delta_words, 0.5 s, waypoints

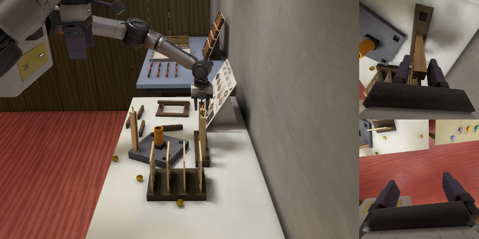R -240 211 809, 0 100 0, 7 0 -100, 94. L 89 641 1392, 0 100 0, 100 0 -1, 39. Base. Camera 854, -1 45 89, 100 2 0

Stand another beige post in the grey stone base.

R right 0 L down 2 cw 1 close 29
